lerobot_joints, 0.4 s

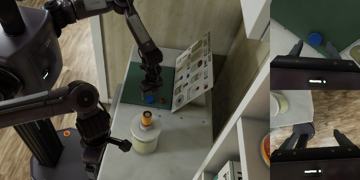R joints 155 45 -143 108 -80 38 136, 445 -296 366, 0 0 -100, 0 -100 0, 110. L joints 97 34 -126 85 -58 8 -88, 523 219 59, 0 0 -100, 76 65 0, 70. Torso joints 821. Base. Camera 607 -571 1095, -13 61 -78, 97 24 2
{"right_j1.pos": 155.1, "right_j2.pos": 45.4, "right_j3.pos": -142.6, "right_j4.pos": 108.0, "right_j5.pos": -79.5, "right_j6.pos": 38.4, "right_j7.pos": 135.8, "right_grip.pos": 100, "left_j1.pos": 96.8, "left_j2.pos": 33.8, "left_j3.pos": -126.0, "left_j4.pos": 85.2, "left_j5.pos": -58.1, "left_j6.pos": 7.9, "left_j7.pos": -87.9, "left_grip.pos": 64, "t1.pos": 820.6, "forward.pos": 0.0, "left.pos": 0.0, "turn_left.pos": 0.0}

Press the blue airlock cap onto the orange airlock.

{"right_j1.pos": 155.1, "right_j2.pos": 45.4, "right_j3.pos": -142.6, "right_j4.pos": 108.0, "right_j5.pos": -79.5, "right_j6.pos": 38.5, "right_j7.pos": 135.8, "right_grip.pos": 100, "left_j1.pos": 94.5, "left_j2.pos": 33.1, "left_j3.pos": -126.4, "left_j4.pos": 83.3, "left_j5.pos": -56.4, "left_j6.pos": 7.3, "left_j7.pos": -88.6, "left_grip.pos": 64, "t1.pos": 820.5, "forward.pos": 0.0, "left.pos": 0.0, "turn_left.pos": 0.0}
